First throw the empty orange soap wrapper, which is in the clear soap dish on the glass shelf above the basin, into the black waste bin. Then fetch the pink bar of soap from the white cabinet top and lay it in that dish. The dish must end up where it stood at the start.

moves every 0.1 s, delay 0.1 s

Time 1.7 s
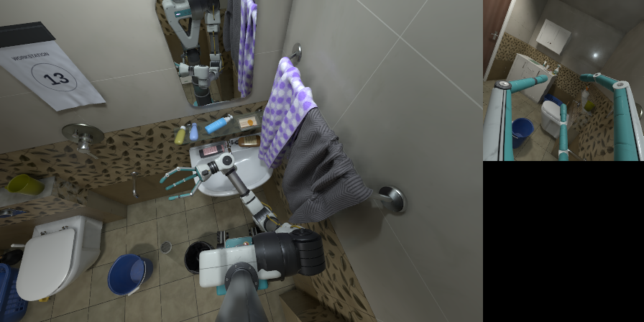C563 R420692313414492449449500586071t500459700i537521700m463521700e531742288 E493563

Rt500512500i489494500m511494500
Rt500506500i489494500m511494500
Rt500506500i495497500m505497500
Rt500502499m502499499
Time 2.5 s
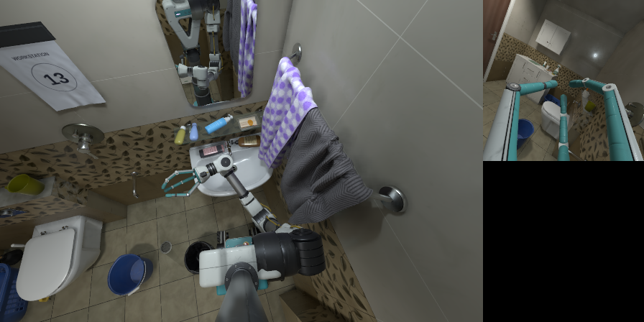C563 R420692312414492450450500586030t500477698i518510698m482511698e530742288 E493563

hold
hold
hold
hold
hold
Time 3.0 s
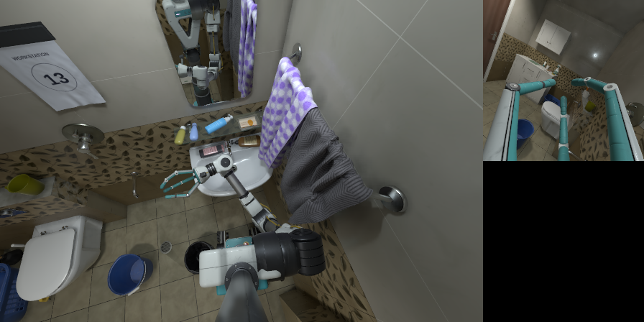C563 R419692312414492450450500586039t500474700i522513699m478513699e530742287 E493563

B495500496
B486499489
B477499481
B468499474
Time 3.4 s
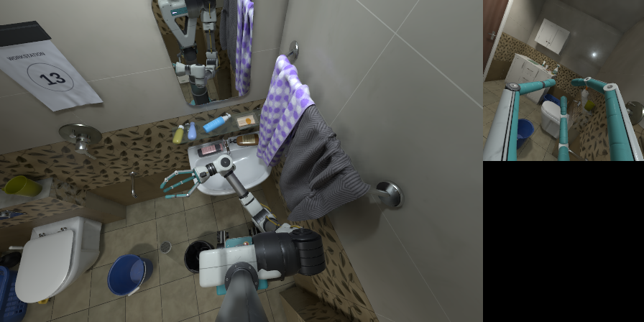C563 R420692311414492450449500586039t500474700i522513699m478513699e530742288 E493563

R500499498 B460499468
B453499462
B447499456
B441499452
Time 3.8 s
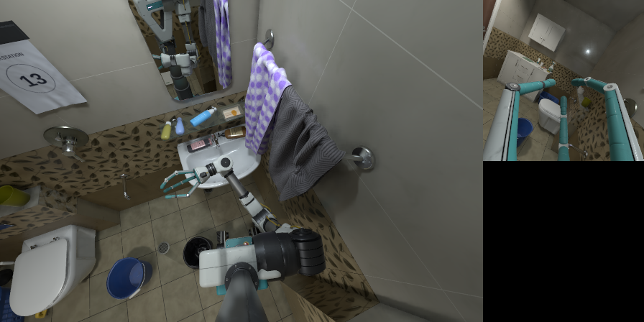C563 R419692311414491450449500586039t500474700i522513699m478513699e529742290 E493563

B437500449
B433500446
B431500444
B431500444
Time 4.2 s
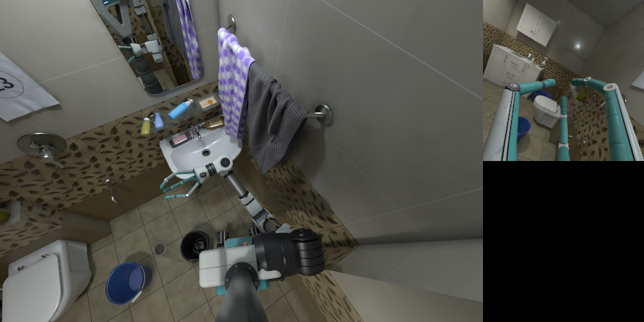C563 R419692312414492450449500586039t500474700i522513699m478513699e529742287 E493563

B432500444
B434499446
B437499448
B441500452
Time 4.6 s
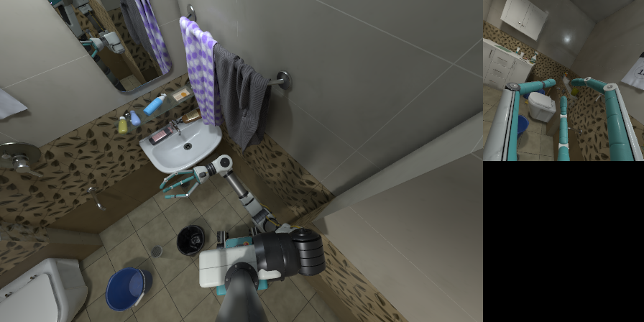C563 R418692312414492450450500586039t500474700i522513699m478513699e529742288 E493563

B446500456
B453499461
B460499467
B468499474
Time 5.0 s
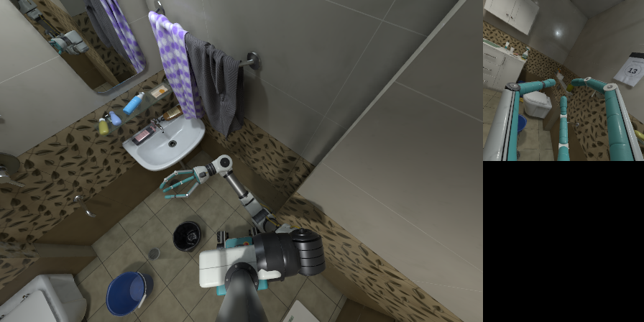C563 R419692312414492450450500586039t500474700i522513699m478513699e528742291 E493563

B476499481
B485499488
hold
B500500503
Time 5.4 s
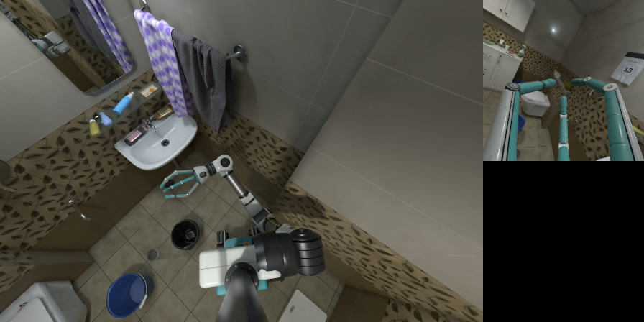C563 R419692312414492450450500586039t500474700i522513699m478513699e530742289 E493563

B502500510
B503500518
B504500525
B504500532
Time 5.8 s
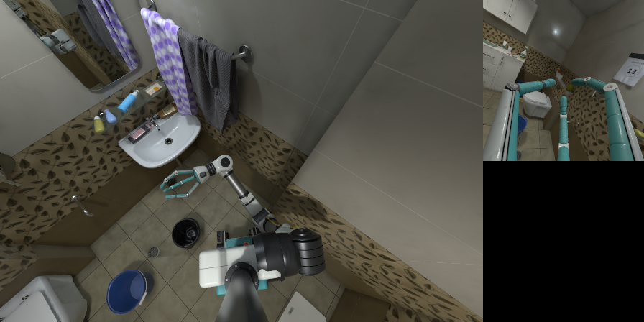C563 R419692312414492450450500586039t500474700i522513699m478513699e530742287 E493563

B505499538
B506499544
B506499551
B507500557
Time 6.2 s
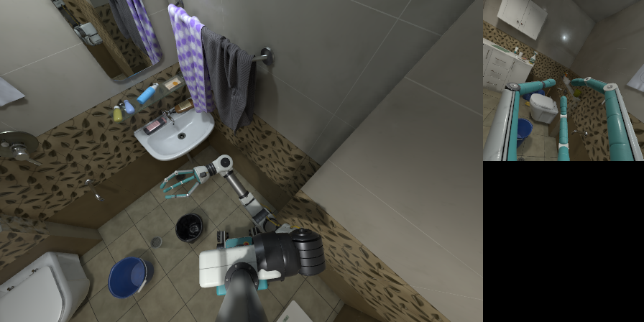C563 R419692312414492450450500586039t500474700i522513699m478513699e530742287 E493563

B508500562
B508500566
B509499570
B510499574
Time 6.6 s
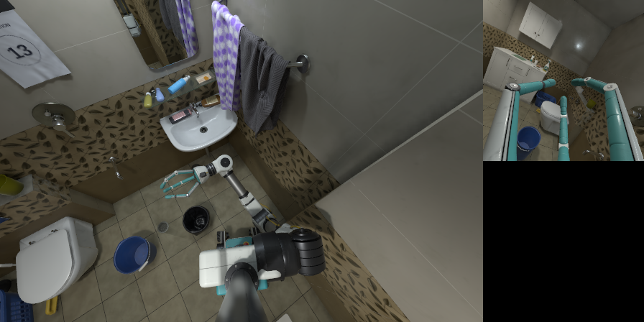C563 R419692312414492450450500586039t500474700i522513699m478513699e530742288 E493563

B510499577
B510500579
B510500581
B510500582
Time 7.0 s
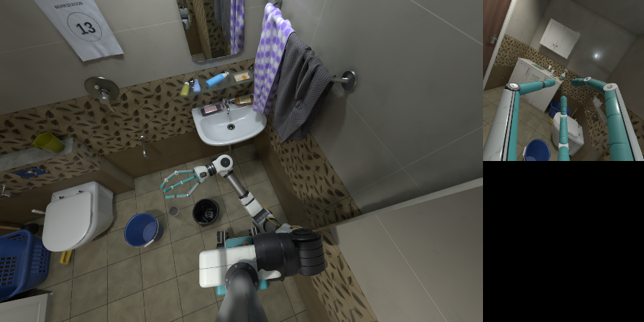C563 R419692312414491450449500586039t500474700i522513699m478513699e530742287 E493563

B510499583
B511499583
B511499582
B510500581
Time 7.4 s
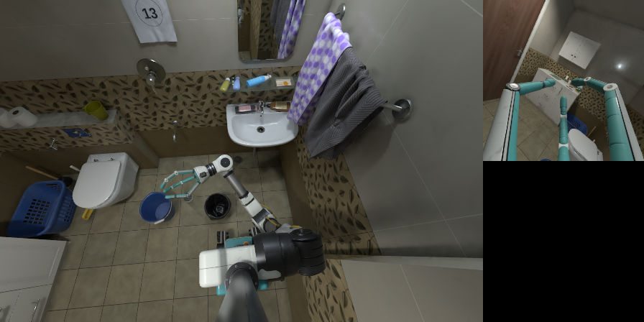C563 R419692312414492450449500586039t500474700i522513699m478513699e531742286 E493563

B510500579
B510500575
B509499572
B508499569
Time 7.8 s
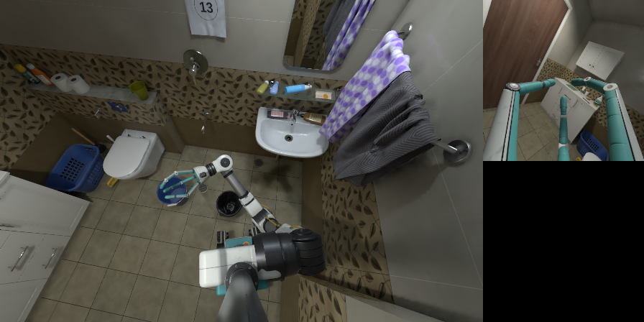C563 R419692312414492450449500586039t500474700i522513699m478513699e531742286 E493563

B508499564
B508500559
B507500554
B506499548
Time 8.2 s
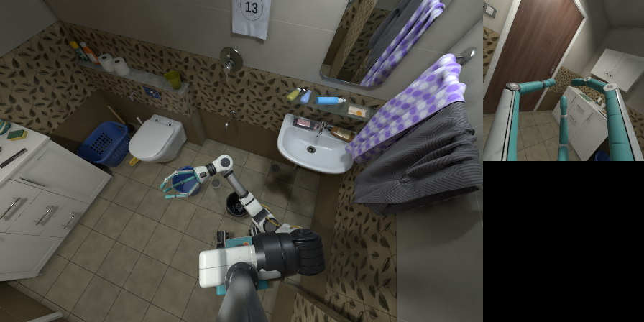C563 R419692312414491450450500586039t500474700i522513699m478513699e531742286 E493563

B505499542
B504500536
B503500529
B503500522
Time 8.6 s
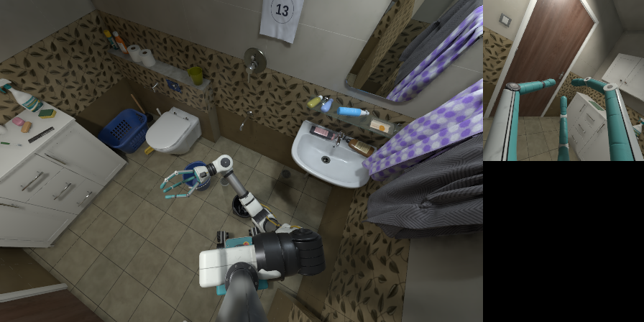C563 R419692312414492450450500586039t500474700i522513699m478513699e530742287 E493563

B502500514
B501499507
hold
hold
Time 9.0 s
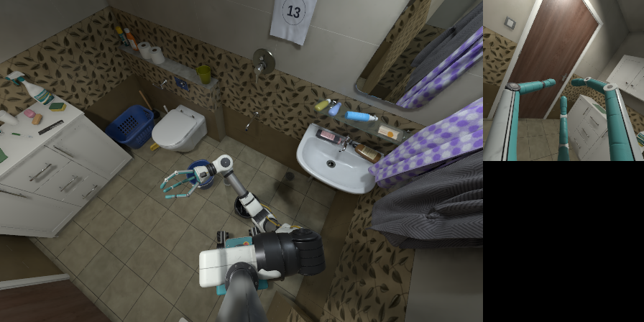C563 R420692312414492450450500586039t500474700i522513699m478513699e531742287 E493563

hold
hold
R500499500
R509499506496501501500
R521498514492502503500
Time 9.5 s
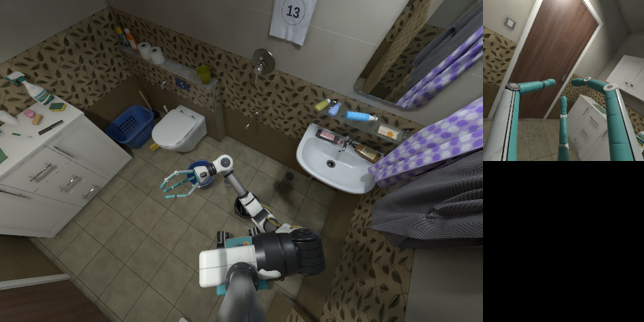C563 R420692312414491450450500586039t500474700i522513699m478513699e531742287 E493563

R534498523486504505500
R543497530483505507500
R549497534480505508500
R552497536479505509500e514509481
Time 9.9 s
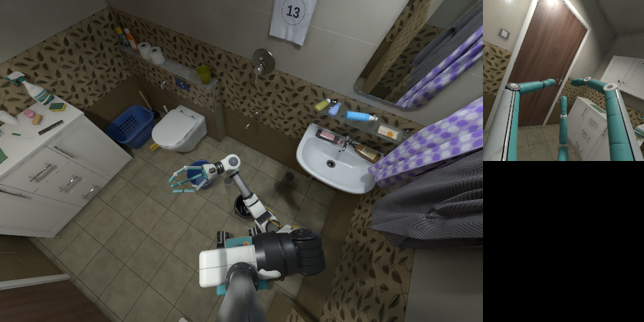C563 R429691319413481455453510588039t500474700i522513699m478513699e535744284 E493563

R554497537478506509500e512508481
R555496538478506509500e511507482
R555495538478506509500e511505484
R555496538478506509500e511504486
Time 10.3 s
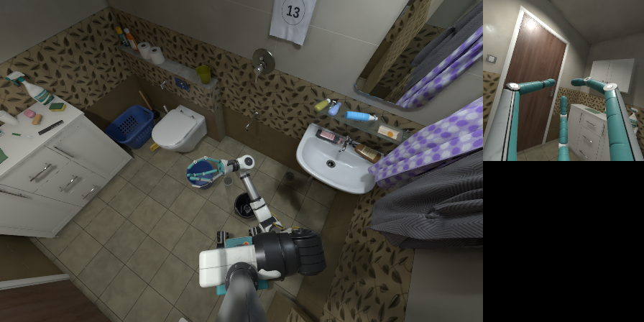C563 R450688335413460470457529585039t500474700i522513699m478513699e541748276 E493563

R554495537478506509500e510504487
R554495537478506509500e509504488
R554495536478506509500e509503489
R554495537478506509500e508503490
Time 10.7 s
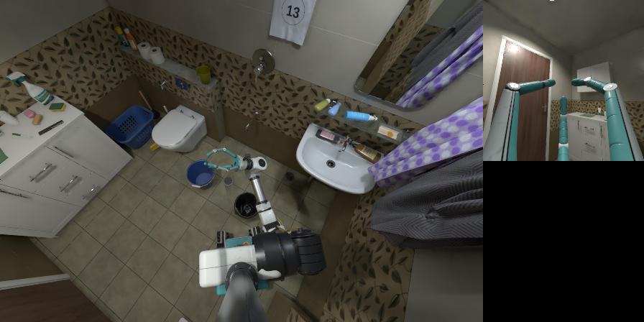C563 R467686347416447486459544580039t500474700i522513699m478513699e543749273 E493563

R554494537478506509500
R553494537478506509500
R553495538478506509500
R553495538478507510500
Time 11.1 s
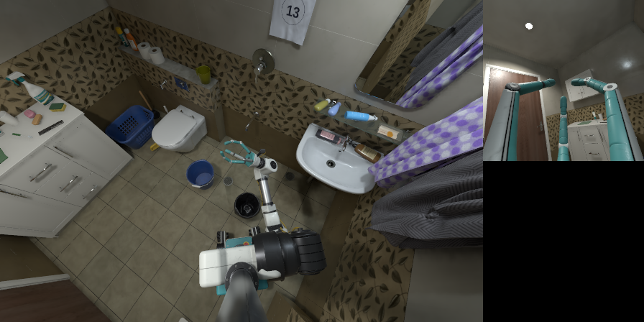C563 R486684362422438506458559569039t500474700i522513699m478513699e546750270 E493563

R553495538478507510500
R552495538479508511500
R552496539479508511500
R552497540479508511500
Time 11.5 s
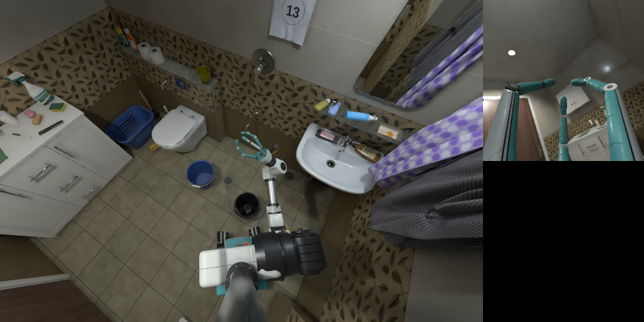C563 R508682379432433531455571554039t500474700i522513699m478513699e549750268 E493563

R552497540479508511500
R551496540479508511500
R551496541479509511500
R550497541479509511500
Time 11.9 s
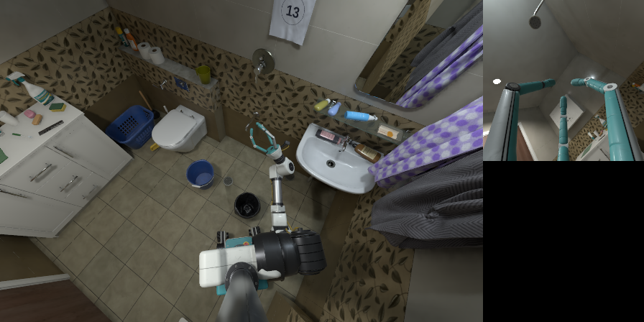C563 R526682394444436553450577540039t500474700i522513699m478513699e553750270 E493563

R550497542480509511500
R550498542480510511500
R549498543480510512500
R549498543480510512500
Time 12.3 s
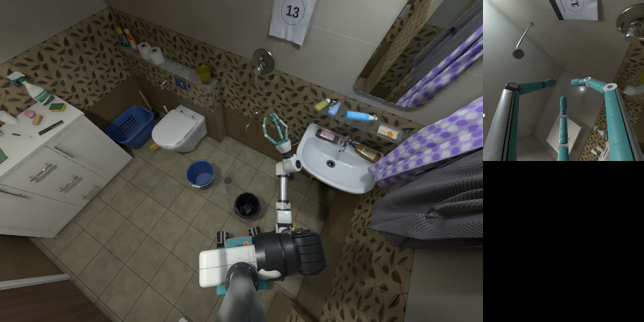C563 R543682408457443570444578528039t500474700i522513699m478513699e558749273 E493563

R549498543481510512500
R549499543481511511500
R549499541481511511500
R549498538480511511500
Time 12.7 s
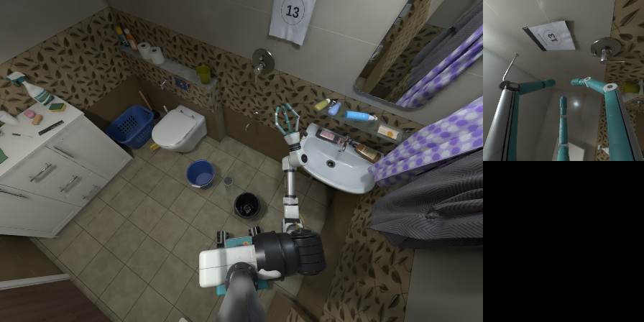C563 R563683426475458587435574517039t500474700i522513699m478513699e572744280 E493563

R549497533481512511500
R550498529481513511500
R550499524481513511500e580448513
R550500520481513511500e574442513
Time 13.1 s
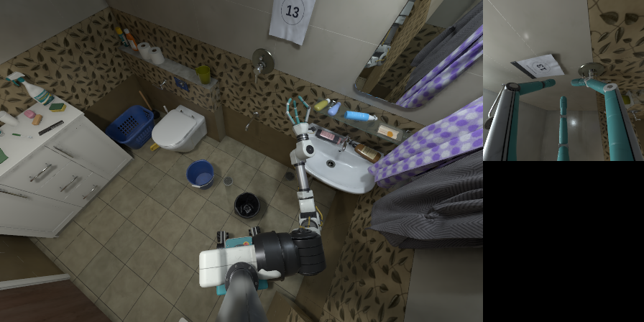C563 R579684438489473596428568511039t500474700i522513699m478513699e590735284 E493563

R550500515481514510500
R550500510481515509500
R551501505482515509500
R550501501482516509500
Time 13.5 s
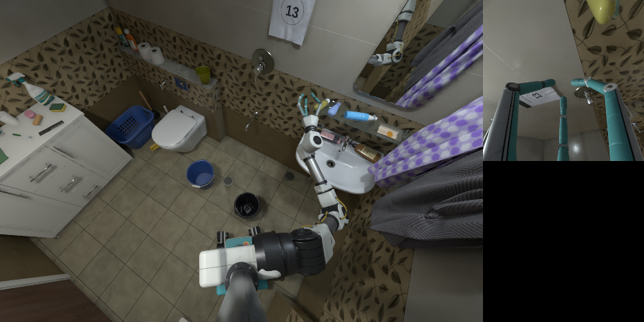C563 R597685444507494600421561509039t500474700i522513699m478513699e612717288 E493563

R550501496482516509500
R549501492482516508500
R549501487483516508500
R549501482483517507500
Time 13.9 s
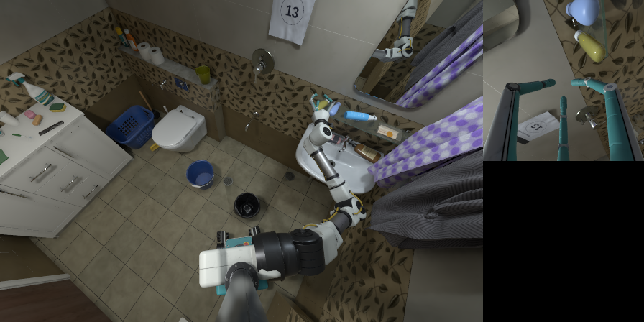C563 R616688444524515596417554513039t500474700i522513699m478513699e622703291 E493563

R549501478483518507500
R549501475483518507500
R549501472484518507500
R550502471484518506500
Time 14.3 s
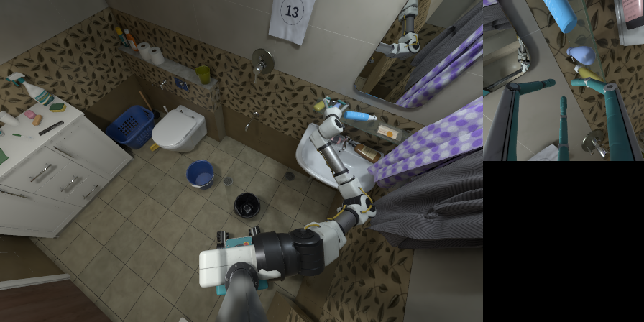C563 R634690437540536584415550519039t500474700i522513699m478513699e626694292 E493563

R550502471484519506500
R550502472484519506500
R549502472484519506500
R550503472484518506500
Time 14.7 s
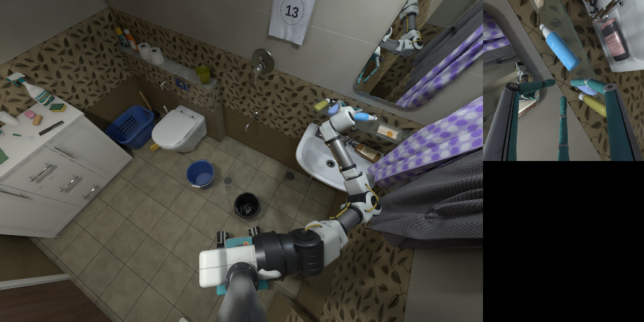C563 R652693426553553566417548529039t500474700i522513699m478513699e628688294 E493563

R550503472484518506500
R549503472485518506500
R545502474486517505500
R539502477487515505500
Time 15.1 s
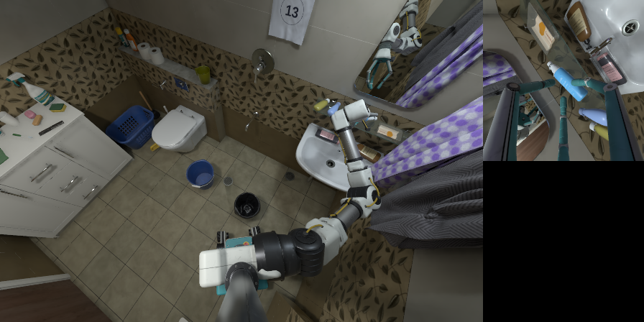C563 R672696414560569540421548538039t500474700i522513699m478513699e625682302 E493563

R532501481490512504500
R524500485492509503500
R514500490
R506499494
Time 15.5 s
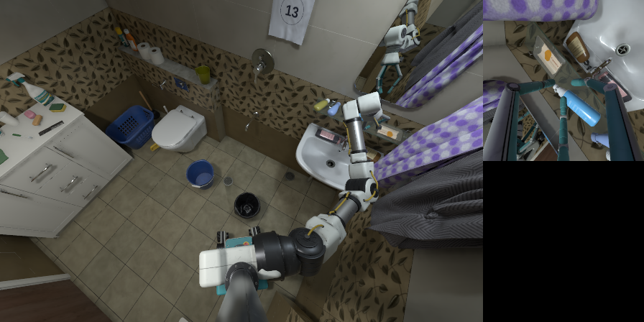C563 R683697407561575524423548543039t500474700i522513699m478513699e623679306 E493563

hold
hold
hold
hold
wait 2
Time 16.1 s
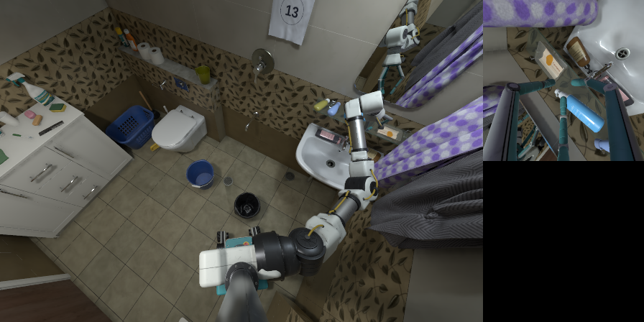C563 R684698406561576522424549543039t500474700i522513699m478513699e623678307 E493563

R499497498
hold
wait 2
R507506501500501500500
R516515503500502500500
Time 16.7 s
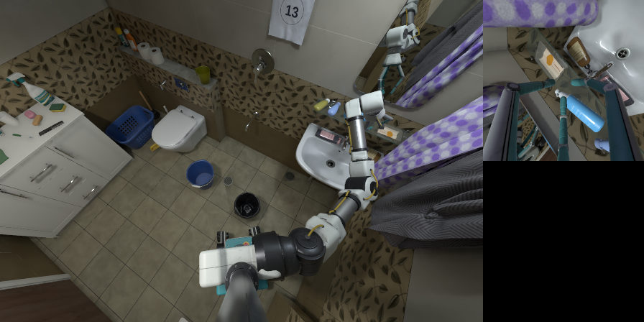C563 R685697406561576522424549543039t500474700i522513699m478513699e623678307 E493563

R522522505
R524523505
R521521505500501499500
R518519504
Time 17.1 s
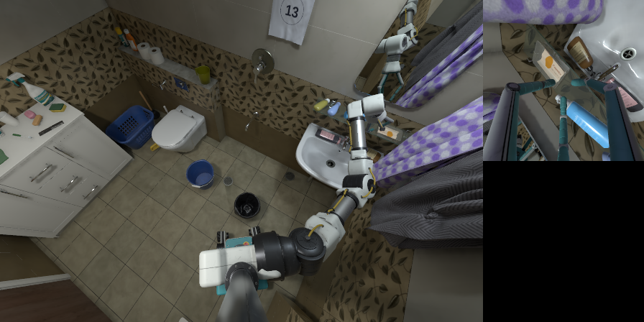C563 R692705408561576520425549544039t500474700i522513699m478513699e621678309 E493563

R514517503
R512514502
R507508501
hold
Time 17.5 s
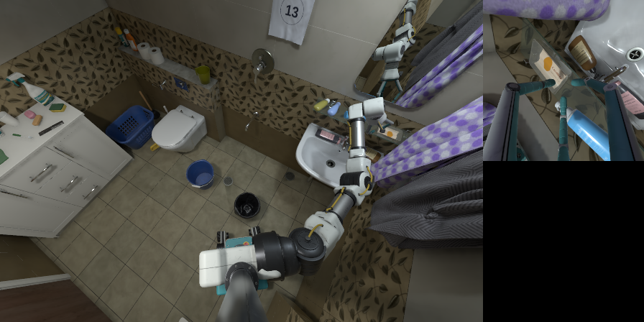C563 R698712410562576519425549545039t500474700i522513699m478513699e618678313 E493563

hold
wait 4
R498498497
hold
hold
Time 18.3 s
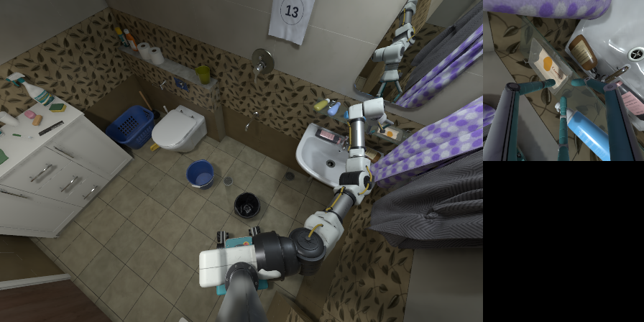C563 R698712410562576520425549545039t500474700i522513699m478513699e618678312 E493563

hold
R498499497t500506500i496498500m504498500
R498500497
R498501497t500506500i496498500m504498500
R499501498t500506500i496498500m504498500
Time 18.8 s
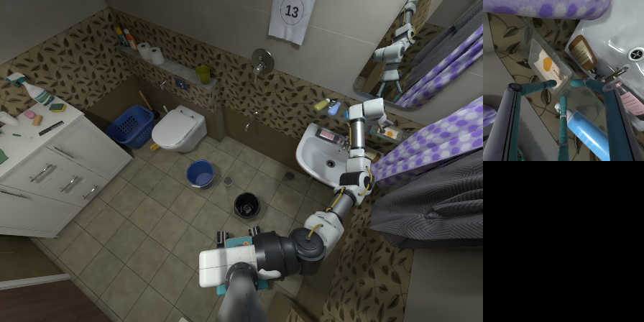C563 R698712409562576520425549545031t500479700i519511699m481511699e618679312 E493563

R499501498t500506500i496498500m504498500
R499501498t500506500i496498500m504498500
R498501497t500506500i496497500m504498500
R498501497t500502500i496497500m503498500
